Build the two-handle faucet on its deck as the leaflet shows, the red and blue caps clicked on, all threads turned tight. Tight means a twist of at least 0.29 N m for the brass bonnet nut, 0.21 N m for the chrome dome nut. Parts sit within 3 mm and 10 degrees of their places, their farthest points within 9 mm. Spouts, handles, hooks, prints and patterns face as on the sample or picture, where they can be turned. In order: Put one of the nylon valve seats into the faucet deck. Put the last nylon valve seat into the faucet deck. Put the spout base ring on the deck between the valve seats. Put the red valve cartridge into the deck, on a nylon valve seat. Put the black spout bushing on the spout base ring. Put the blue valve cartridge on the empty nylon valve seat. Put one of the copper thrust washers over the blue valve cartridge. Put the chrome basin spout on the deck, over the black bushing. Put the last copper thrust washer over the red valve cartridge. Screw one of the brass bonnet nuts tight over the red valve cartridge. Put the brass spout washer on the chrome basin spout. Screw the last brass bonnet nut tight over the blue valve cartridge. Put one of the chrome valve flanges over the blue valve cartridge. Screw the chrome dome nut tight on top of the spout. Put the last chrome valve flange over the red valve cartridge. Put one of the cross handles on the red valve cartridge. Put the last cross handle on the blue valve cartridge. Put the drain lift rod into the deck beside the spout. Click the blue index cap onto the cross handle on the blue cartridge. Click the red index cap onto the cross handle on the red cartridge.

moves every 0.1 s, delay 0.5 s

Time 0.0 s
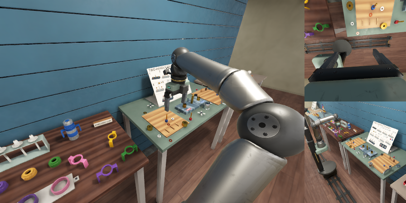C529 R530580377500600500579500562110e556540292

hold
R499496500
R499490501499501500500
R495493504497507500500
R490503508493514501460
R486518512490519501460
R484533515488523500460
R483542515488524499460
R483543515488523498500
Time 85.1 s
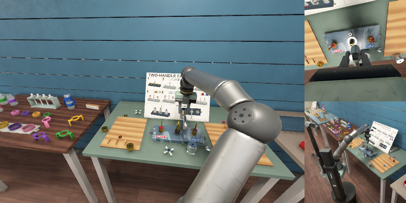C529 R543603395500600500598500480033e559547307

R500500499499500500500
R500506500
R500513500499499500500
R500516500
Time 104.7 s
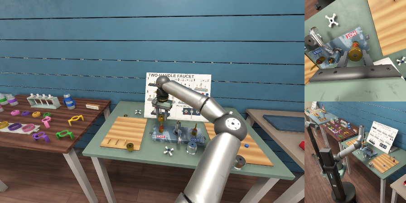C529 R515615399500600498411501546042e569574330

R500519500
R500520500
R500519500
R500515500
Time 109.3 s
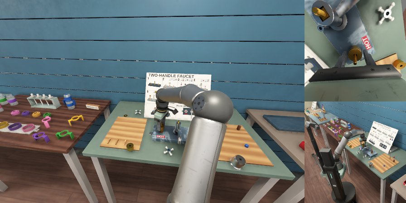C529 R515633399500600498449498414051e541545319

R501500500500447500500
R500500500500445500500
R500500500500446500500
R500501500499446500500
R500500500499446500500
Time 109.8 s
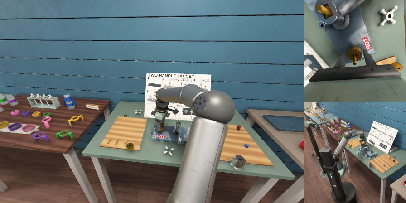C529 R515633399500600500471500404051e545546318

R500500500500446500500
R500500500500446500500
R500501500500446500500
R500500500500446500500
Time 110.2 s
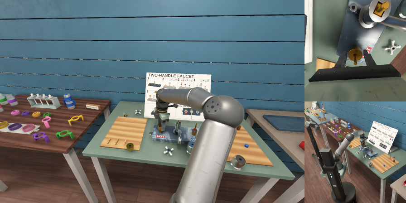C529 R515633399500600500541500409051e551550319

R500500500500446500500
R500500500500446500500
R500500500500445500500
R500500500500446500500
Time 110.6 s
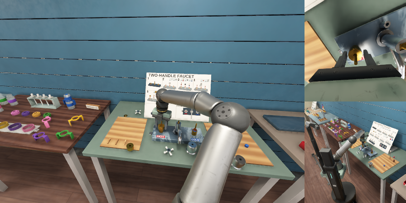C529 R515633399500600500598500479051e561559323

R500501500499446500500
R500501500500446499500
R499500500500446500500e509520508
R500500500500445500500
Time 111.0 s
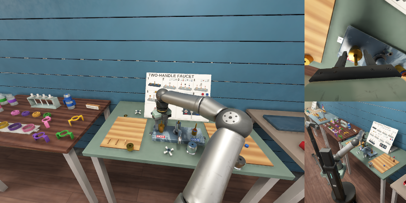C529 R515633399500600500582500557051e568567325

R500501501500445500500
R500500500500446500500e506519507
R500500500500446500500
R500500500500446500500e501504502
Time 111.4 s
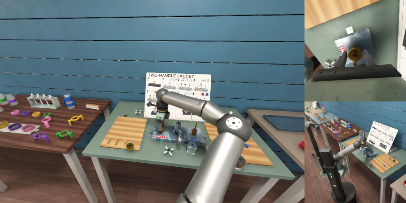C529 R515633399500600500514500599051e572575329

R500500500500446500500e500498499
R500500500500446500500e500497498
R500500500500445500500
R500500500500445500500
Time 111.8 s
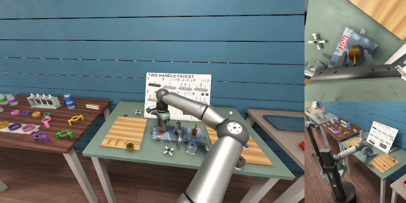C529 R515633399500600500436500577051e575583331

R500501500500449500500e503509503
R500500500500468500500
hold
hold
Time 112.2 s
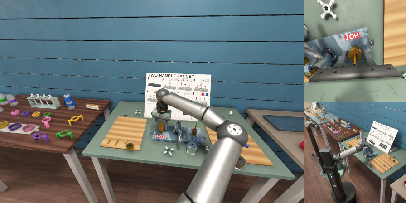C529 R515633399500600500400500506051e575583332

R500500500500500500460
R500500500500500500460
R500500500500500500460
R500500500500500500490
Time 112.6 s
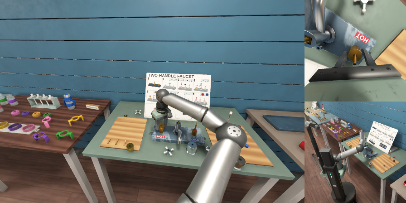C529 R515634399500600500414500449051e575586333

R500500500500504500490
R500500500500523500490
R500500500500544500500
R500500500500553500500
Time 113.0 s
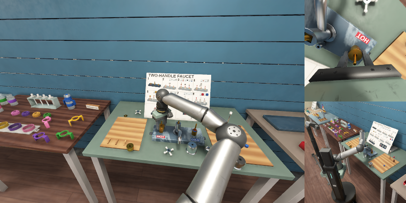C529 R515634399500600500414500449042e575586333

R500500500500554500500
R500500500500554500500
R500500500500554500500
R500500500500555500500e492483493
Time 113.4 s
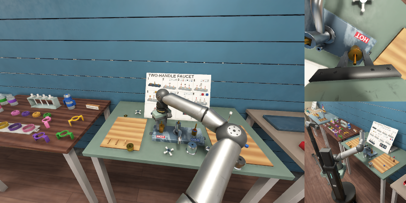C529 R515634399500600500407500462042e575585332

R500500500500555500500
R500500500500554500500
R500500500500554500500
R499500500500555499500
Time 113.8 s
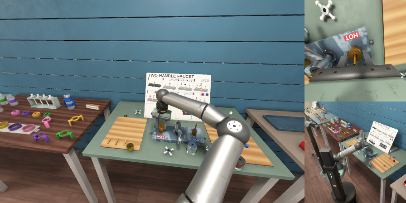C529 R515634399500600500413500550042e571574328

R499500500500554499500
R500500500500554500500
R500500500500554500500
R500500500500555500500
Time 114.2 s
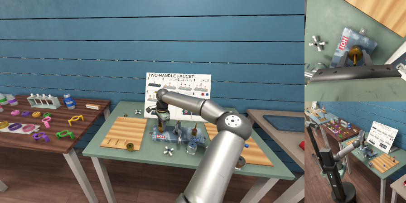C529 R515634399500600500478500598042e567565325

R499500500500555500500
R499500500500554500500
R500500500500554500500
R500500500500554500500
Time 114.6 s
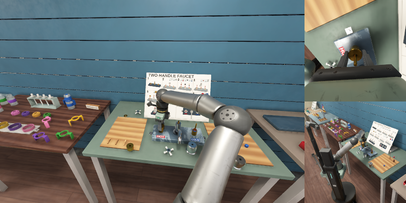C529 R515634399500600500557500582042e560557322

R500500500500554500500
R500500500500555500500
R500500500500555500500
R500500500500554500500e489494499
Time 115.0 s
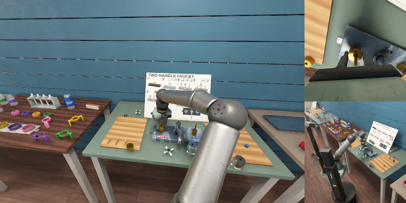C529 R515634399500600500599500514042e552550320

R500500500500554500500e496498500
R500500500500554500500e499500500
R500500500500555500500e499500500
R500500500500555500500e501501501
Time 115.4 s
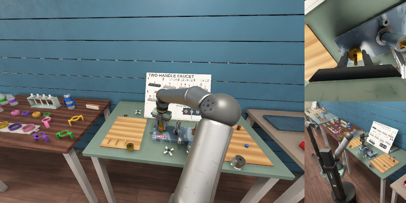C529 R515634399500600500583500445042e546547318

R500500500500550500500
R500500500500531500500
R500499500500511500500
hold
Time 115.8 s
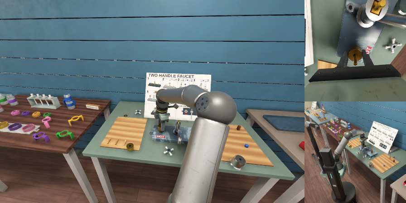C529 R515634399500600500506500400042e543545318

hold
hold
hold
hold
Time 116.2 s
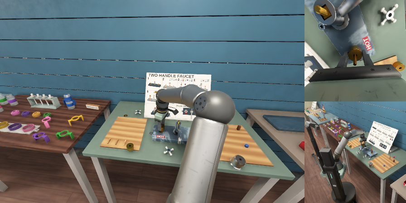C529 R515634399500600500451500413042e542544318

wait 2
R500499500500500500510
R500499500500500500509
hold
R500500500
R500500500500488500500
R500500500500466500500
R500500500500451500500
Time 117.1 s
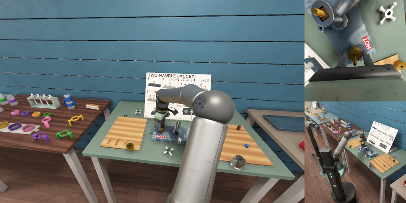C529 R515634399500600500449500414052e542544318

R500500500500446500500
R500500500499446500500
R500500500499446500500
R500500500500445500500
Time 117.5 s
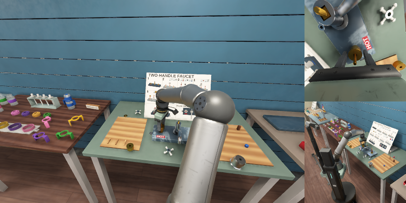C529 R515633399500600500462500407051e544546318

R500500500500445500500
R500501500500446500500
R500501500500446500500
R500500499500446500500
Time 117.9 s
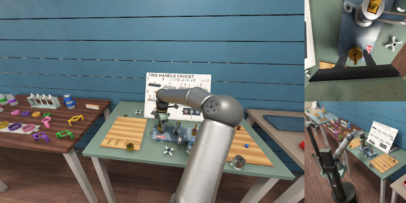C529 R515633399500600500541500409051e552551320

R500500500500446500500
R500500500500446500500
R500500500499446500500
R500500500499446500500
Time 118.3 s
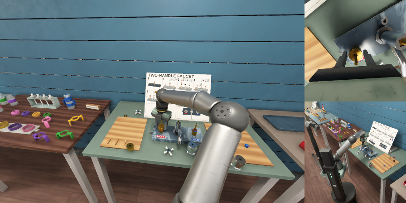C529 R515634399500600500595500469051e561558322

R500501500500446500500
R501501500501445500500e512521507
R500500500500446500500
R500500500500446500500
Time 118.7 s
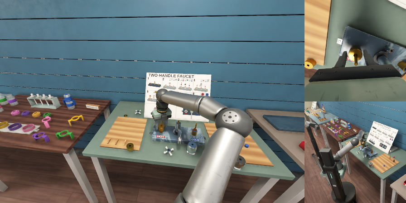C529 R515633399500600500587500548051e567566325

R499500500500445500500e507520508
R500500500500445500500
R500501501500446500500
R500500500500446500500e501504502
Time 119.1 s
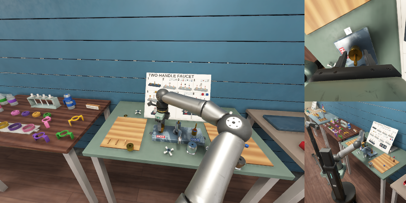C529 R515634399500600500524500597051e572575328

R500500500500446500500
R500499500500446500500e499498499
R500501500500445500500
R500500499501445500500
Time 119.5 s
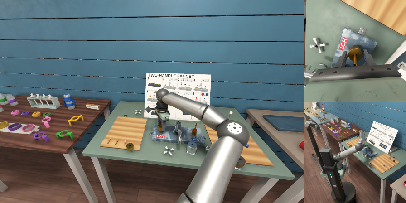C529 R515633399500600500445500583051e575583331

R500500500500446500500e502504501
R500500500500458500500e499496499
R499500500500480500500
hold
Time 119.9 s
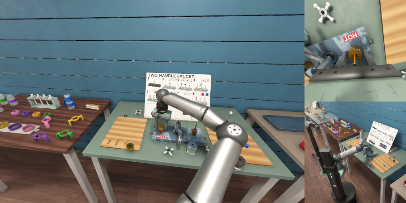C529 R515633399500600500401500516051e575583331

R500500500
R500500500500500500460
R500500500500500500460
R500500500500500500490
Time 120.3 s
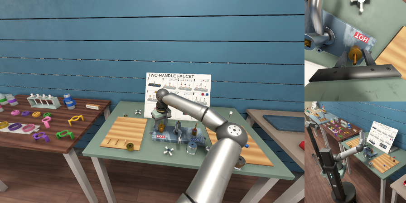C529 R515633399500600500413500450051e575584332

R500500500500500500490
R500500500500512500490
R500500500500534500500
R500500500500549500500
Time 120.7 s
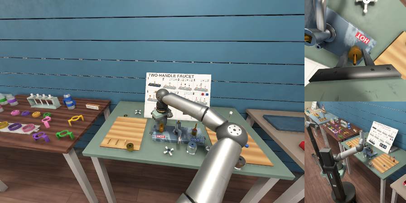C529 R515633399500600500414500449042e575584332

R500500500500554500500
R500500500500555500500
R500500500500554500500e493483494
R500500500500554500500
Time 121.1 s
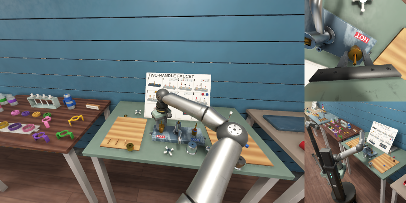C529 R515633399500600500404500471042e574581331

R500500500500555500500
R500500500500555500500
R500500500500554500500
R500500500500554500500
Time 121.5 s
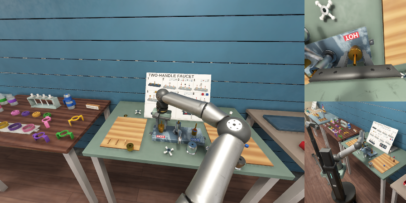C529 R515634399500600500409500541042e572575329

R500500500500554500500
R500500500500554500500
R500500500500555499500
R500500500500554499500
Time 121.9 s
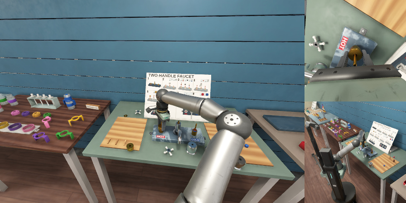C529 R515634399500600500478500598042e566565325

R500500500500554500500
R500500500500554500500
R500500500500555500500
R500500500500554500500
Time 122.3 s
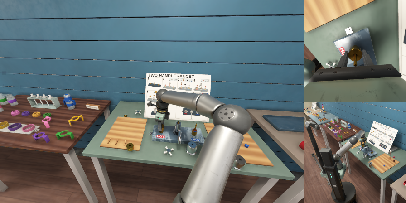C529 R515634399500600500557500582042e559557322

R499500500500554500500
R499500500500555500500
R500500500500554500500
R500500500500554500500e489495499
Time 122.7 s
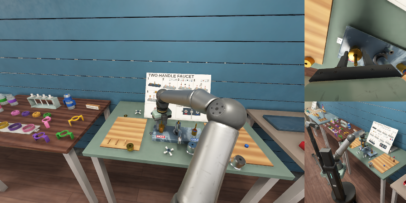C529 R515634399500600500599500514042e552550320

R500500500500555500500e496499500
R500500500500555500500e500500500
R500500500500554500500e500500501
R500500500500554500500e500500501
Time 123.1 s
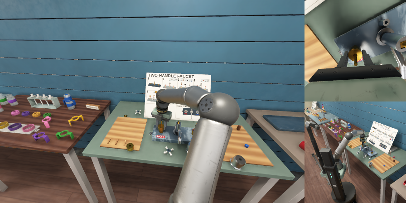C529 R515634399500600500584500445042e546547319

R500500500500554500500e498500500
R500500500500542500500e500501500
R500499500500520500500
R500499500500506500500
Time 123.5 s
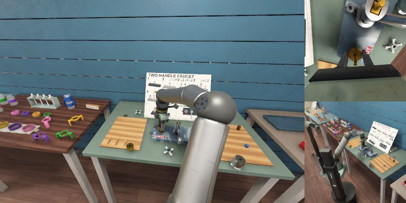C529 R515634399500600500506500400042e543545318

hold
hold
R500499500500499500510
R500499500500499500509
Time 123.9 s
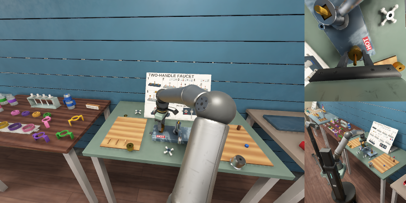C529 R515634399500600500451500413042e543545318

R500500500
hold
R500500500500488500500
R500500500500466500500
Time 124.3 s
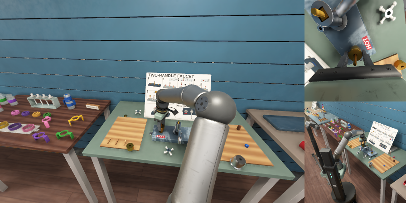C529 R515634399500600500449500414052e543545318

R500500500500451500500
R500501500499446500500
R500500500500446500500
R500500500500446500500
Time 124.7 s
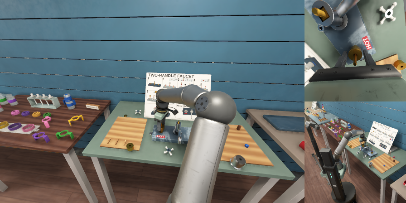C529 R515634399500600500456500410051e544545318

R500500499500446500500
R500501500499446500500
R501500500499446500500
R500500501500446500500
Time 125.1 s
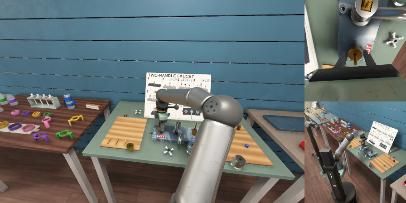C529 R515634399500600500532500405051e552550320

R500500500500446500500
R499501500500446500500
R500501500500446500500
R500500500500445500500
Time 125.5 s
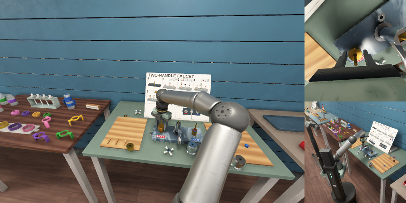C529 R515634399500600500591500459051e560557322

R500500500500446500500
R500500500500446500500e512521508
R500500499500445500500
R500501500500446500500
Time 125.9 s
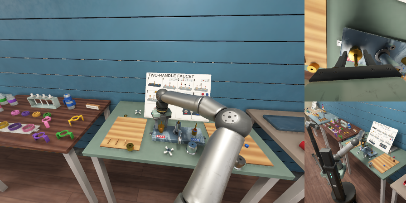C529 R515634399500600500592500539051e566565325

R500500500500446500500
R500500500500445500500e506520508
R500500500500445499500
R500501500500446500500e502508504
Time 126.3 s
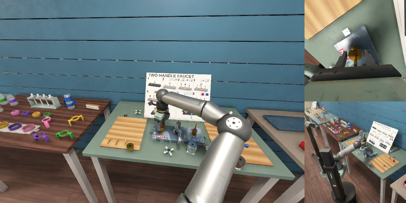C529 R515634399500600500534500594051e572574328

R499500500500446500500
R500500500500446500500e501503501
R500500500500446500500e500499499
R500500500500446500500
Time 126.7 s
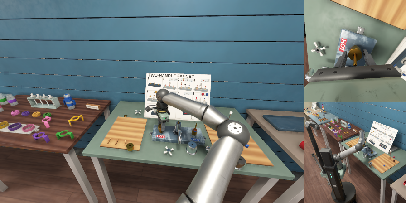C529 R515634399500600500453500588051e574582331

R500500500500445500500e500499500
R500500500500445500500
R500499499500458500500
R500501501500480500500
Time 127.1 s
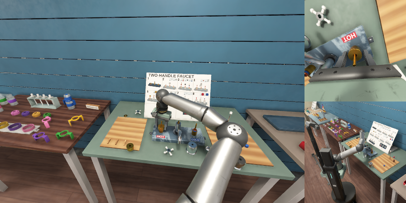C529 R515634399500600500407500536051e575583332

R500500500500495500500
hold
R500500500500501500460
R500500500500501500460
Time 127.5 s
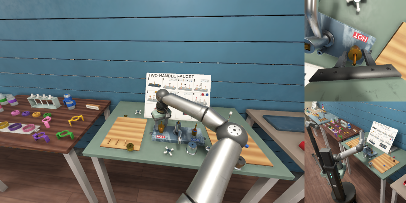C529 R515634399500600500409500458051e575584332

R500500500500500500460
R500500500500500500490
R500500500500512500490
R500500500500534500490
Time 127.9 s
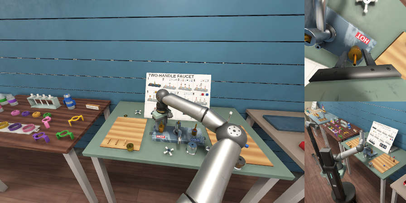C529 R515634399500600500414500449042e575585332

R500500500500549500500
R500500500500554500500
R500500500500555500500
R500500500500554500500e493484494
R500500500500554500500
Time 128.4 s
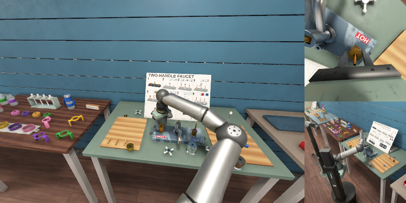C529 R515634399500600500408500462042e575583331

R500500500500555500500
R500500500500555500500
R500500500500554500500
R500500500500554499500
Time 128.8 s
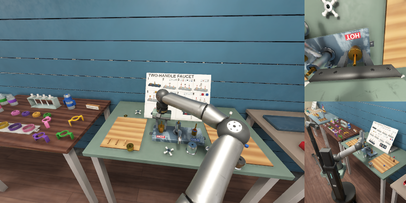C529 R515634399500600500409500541042e572575329

R500500500500555499500
R500500500500555499500
R500500500500554499500
R500500500500554500500
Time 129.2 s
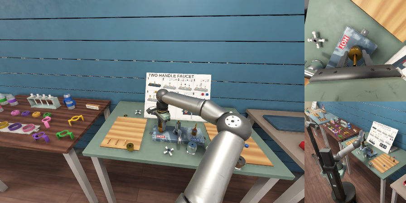C529 R515634399500600500468500595042e567566325

R500500500500554499500
R500500500500554499500
R500500500500555500500
R500500500500555500500
